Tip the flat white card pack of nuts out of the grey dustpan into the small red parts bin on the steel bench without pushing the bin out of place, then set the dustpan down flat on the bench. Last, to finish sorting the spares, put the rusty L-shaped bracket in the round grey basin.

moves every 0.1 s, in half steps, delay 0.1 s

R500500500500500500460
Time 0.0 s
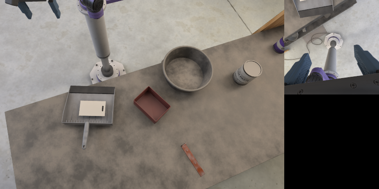C570 R420653384505600495400505496094e454613440

R497510490496500500460
R492526475487502500460
R488544455478502500500
R484562439469502501460
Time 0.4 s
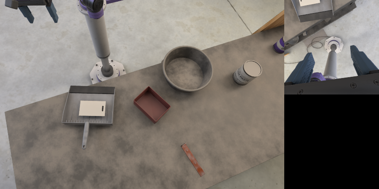C570 R418658378505599485400505496054e454613441

R484572430467502501474
R486576426469502501500
R488578425473502500500
R491578426476504501500
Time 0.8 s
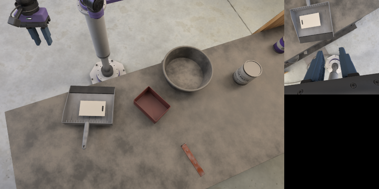C570 R415675362505593463400504497028e452613437

R496580428479502502500
R497580429481502503500
R500580430483502502500
R502582431485502501500
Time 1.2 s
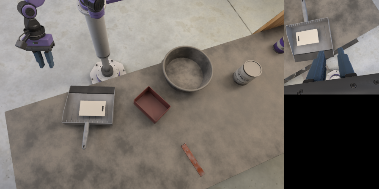C570 R414693346503587450400502499028e446615426

R505582432488500502500
R507582431488500502500
R510582432489502501500
R510582434492502502500
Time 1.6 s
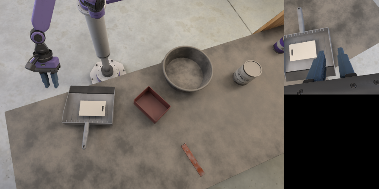C570 R415711332501582443400501500028e439622410

R513582434492500502500
R514580436492500502500
R512568446494500501500
R510552459496500500500
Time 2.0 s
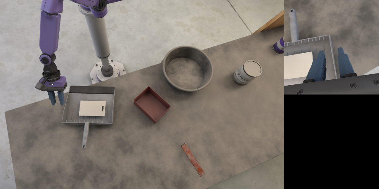C570 R418729318500580439400500500028e438635395

R507530474
R503512489
hold
hold
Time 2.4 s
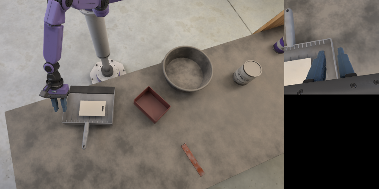C570 R418733315500579439400500500028e438639393

hold
hold
R501518493
R500538487
R498550483
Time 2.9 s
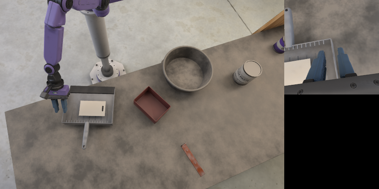C570 R419737314500579439400500500028e437642390

R498552483
R502546486
R499540489
R500532491
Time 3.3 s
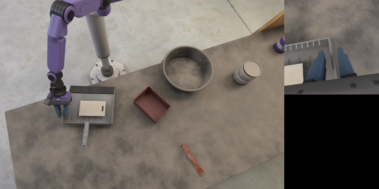C570 R418747310500579439400500500028e437652386

R499524494
R503512496
hold
hold
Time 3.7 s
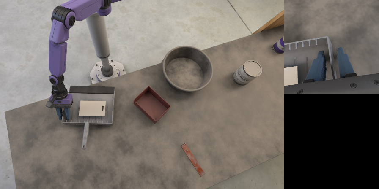C570 R418750310500579438400500500028e437655385

R498500501500500500472
hold
hold
hold
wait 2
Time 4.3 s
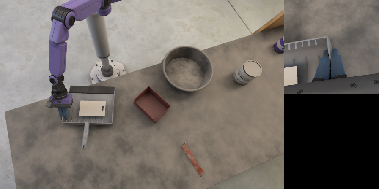C570 R418751310500579439400500500007e437655385

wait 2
R500490500
R502476499
R504462498
R505452502
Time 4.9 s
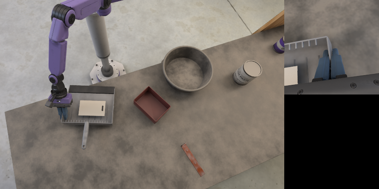C570 R419746309499579438400499500007e437651386

R511440503
R520436503
R520444503
R515460503
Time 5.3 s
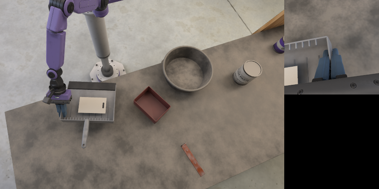C570 R422733310499579438400499500007e439640389

R508480503
R503494501
hold
hold
R501500502500500496500
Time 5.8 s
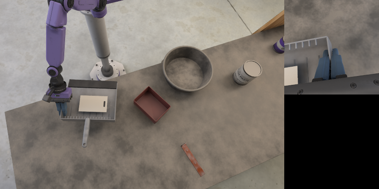C570 R423730310499579438400499500007e439638390

hold
R507496501501504497500
R521492501501510497500
R536486499498516496500
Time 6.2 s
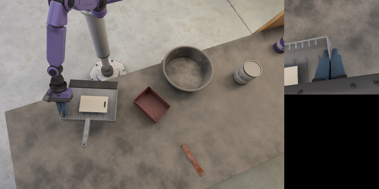C570 R425730310497579438400500504007e441637390

R549482499496524497500
R558482499495530498500
R567482499495532498500
R570484500495534498500
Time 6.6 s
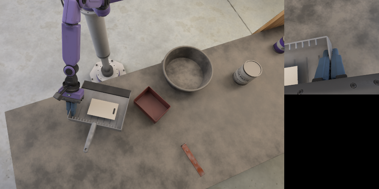C570 R437726309483576437403500526007e454635393

R572486501493534499500
R572488499493534499500
R570490500495534498500
R566494502496532500500
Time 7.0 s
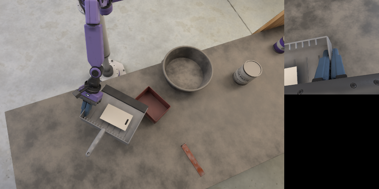C570 R453723309465572441414501552007e469637393

R560498503496528500500
R549498499495522498500
R536498499495516498500
R521498501497510499500
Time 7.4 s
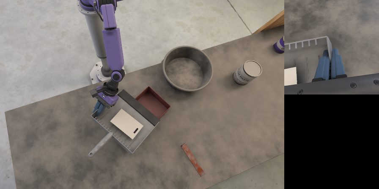C570 R463723309453570446425501567007e479641392

R511498499
hold
R500498500496500497500
R500498500
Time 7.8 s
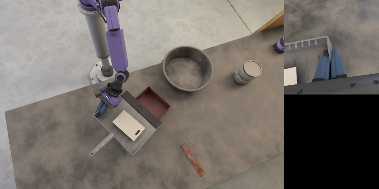C570 R465723309452570447427501568007e480642392

R502498499499500498500
hold
hold
R502490504491500505500
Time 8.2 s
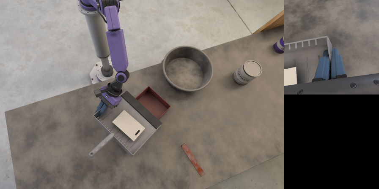C570 R465723309452570447427501568007e480642391

R505480506481500512500
R513470511475500517500
R513460516473502521500
R519450519472500524500
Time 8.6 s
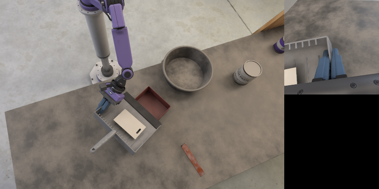C570 R467717312442552437427502568007e486642396

R523446522470500525500
R526448525470500525500
R523450526472502524500
R529454530472500524500
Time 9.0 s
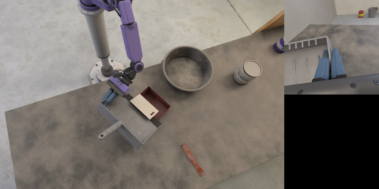C570 R472705317434525429427501568007e493642401

R530458532472500524500
R526468527478500518500
R519478519484500513500
R510490511490500507500
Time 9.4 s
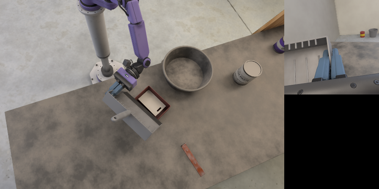C570 R478698323433502426426502567007e498644403

hold
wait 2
R500498500
R501494497
R506474490499498503500
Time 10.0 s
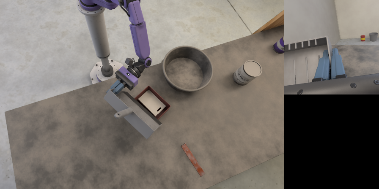C570 R478698323433500426426501567007e498644403

R514452479500492509500
R528440467500484518500
R540434461501480524500
R548438462500478527500
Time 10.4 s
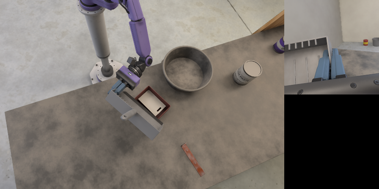C570 R483687318439494421421492561007e497641405

R550444462500478530500
R552452466498478530500
R554456470498478530500
R554458474498478530500
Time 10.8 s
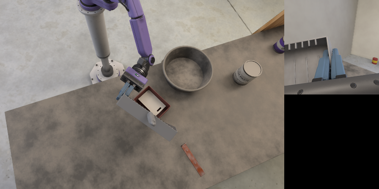C570 R494675310456482412416472547007e497640405

R555460476495480530500
R560462480493480531500e504506503
R559464483493482531500
R560468485493482531500
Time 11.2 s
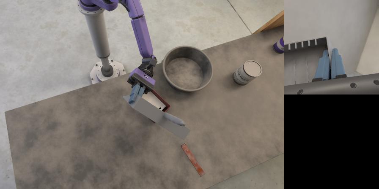C570 R507667305476471407420452535007e497641405

R562468488492482531500
R562472493492482531500
R560474494492484531500
R560476498490484532500
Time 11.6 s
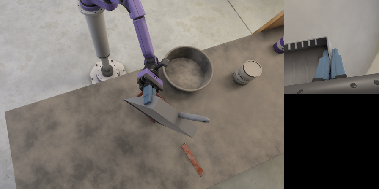C570 R521660302497463407430434528007e498641403

R562480502487484532500
R562482502487484532500
R561484504487486532500
R558488508485486532500
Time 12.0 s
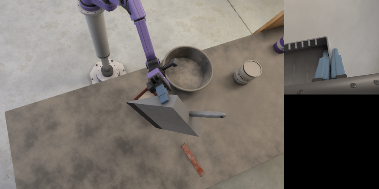C570 R534656302518457412446421527007e498643402

R560490511485486532500
R557492511484486531500
R557496513484486531500
R558500515483488532500
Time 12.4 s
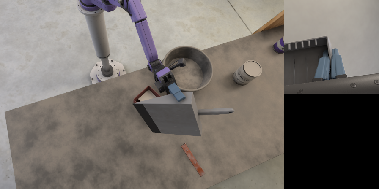C570 R547654305538454420463413532007e499644400

R557502518482488530500
R551506516482488530500
R552508518481488533500
R550512519481488533500
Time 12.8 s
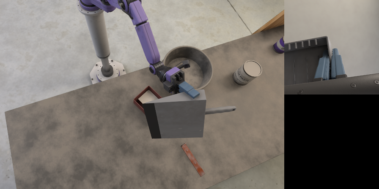C570 R560655308556456430481411541007e500646399

R549514520480488531500
R546516519479488529500
R544520520480490531500
R542524521480490531500
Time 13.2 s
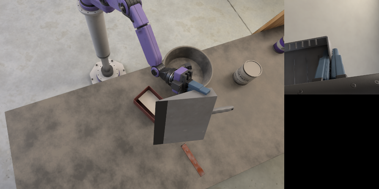C570 R571659312572462442498416554007e500649397

R540526520477490530500
R535530515477490530500
R535534515478492532500
R532536515478492532500
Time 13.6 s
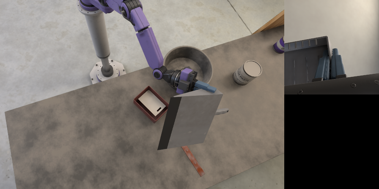C570 R579666317584472454512427567007e501651395

R531538511477492530500
R527540508477494530500
R523544506475494531500
R522546502475496531500
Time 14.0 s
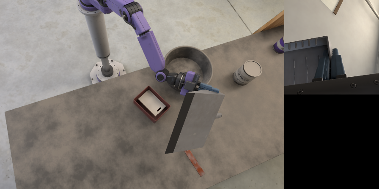C570 R586675319591485462524443579007e502655393

R517546498478498532500
R516548496478498532500
R511550492475498531500
R508552485475500531500
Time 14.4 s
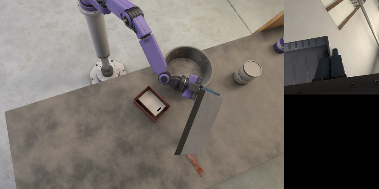C570 R590686318594502465533464587007e503660391

R506550481476504533500
R500550475477506530500
R498550470477508530500
R491548462477510530500
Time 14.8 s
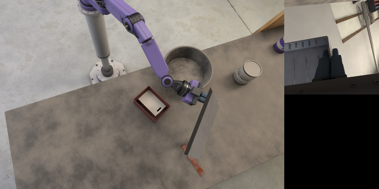C570 R591697313590517461541489590007e504666389

R492542463478512527500
R489534465483512520500
R493524474487510514500
R494510485493506508500
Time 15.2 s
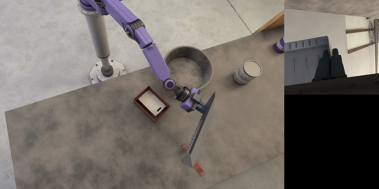C570 R589706306583527451549509587007e505672387

hold
R499498498498500501500
hold
R502502499
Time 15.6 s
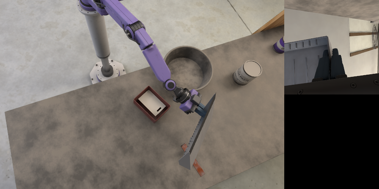C570 R588707305581528449550512586007e505672387

R500514500
R500526500499500503500e506520503
R499534503497500504500
R498532505
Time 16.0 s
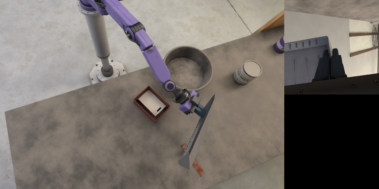C570 R588711305581528449550512586007e506676388

R489524510499498503500
R482510518499496503500
R477502521500494504500
R476500519504494507500
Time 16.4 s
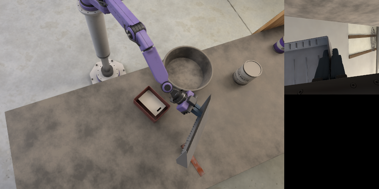C570 R586715308582529451548513587007e506672389

R471498518505492506500
R466498518505492509500
R459496517505490509500
R454494520507488510500
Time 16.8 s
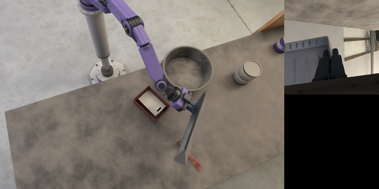C570 R579715312583535457542511590007e501663389

R449494520507486510500
R449494520507486510500
R448494516506486508500
R446494513506486508500
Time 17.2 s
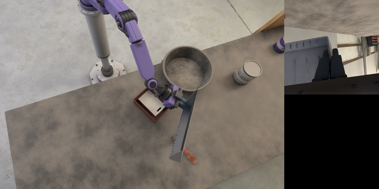C570 R568714316585543469531508595007e493656387

R453494509506488508500
R460494505505490506500
R477496503
hold
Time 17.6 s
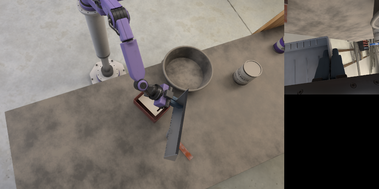C570 R558713318585549479522503597007e488653385

hold
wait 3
R502498499
hold
R502498499496500500500
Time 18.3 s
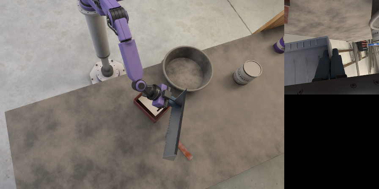C570 R558713318585549479522504597007e488653385

hold
hold
hold
R513488500493504495500
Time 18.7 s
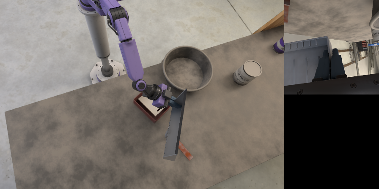C570 R558713318585549478522505597007e488653386

R528478501486508491500
R538482516486508491500e529492530
R538492530486508491500
R539500536489506492500
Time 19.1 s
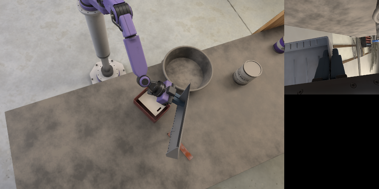C570 R565710322586540469529511595007e494650392

R535506533493506495500
R531512533494506497500
R525518534494508497500
R513526529495510496500
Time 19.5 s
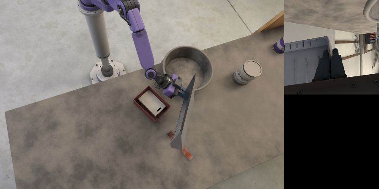C570 R572712329586535462535514593007e500650398

R501532524493510495500
R484524508494504497500
R473512496496498497500
R469504492497492499500
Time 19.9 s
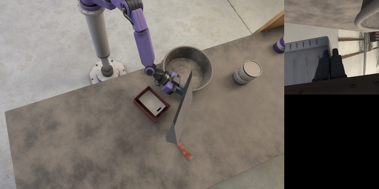C570 R569718332585531458539515591007e500652398

R471500497498488501500
R469498496498486501500
R469498493498486501500
R469500493498488501500
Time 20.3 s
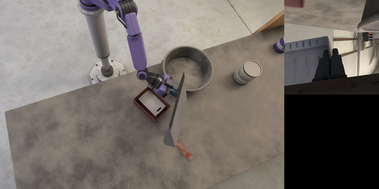C570 R563718331589531468529515595007e494652393

R471500492497488499500
R471498492497486499500
R470498491498488501500
R470500491498488501500
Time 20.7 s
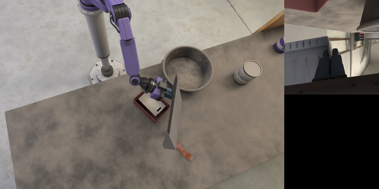C570 R556718329592531477520515597007e489653389

R472500490497488499500
R471498488497488499500
R471498488496488502500
R470498486496488502500
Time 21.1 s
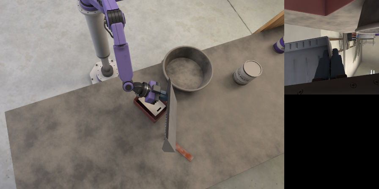C570 R550718327594531486509515598007e483656384

R473498487497488499500
R472498485497488499500
R475500486497486499500
R474500484497488499500
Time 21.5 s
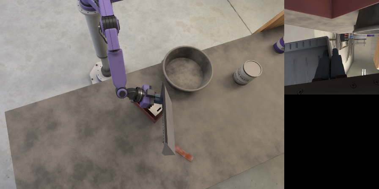C570 R544718324595531496499515599007e478660379

R474498484497488499500
R473498483497488499500
R475500482497488499500
R477498483497490499500
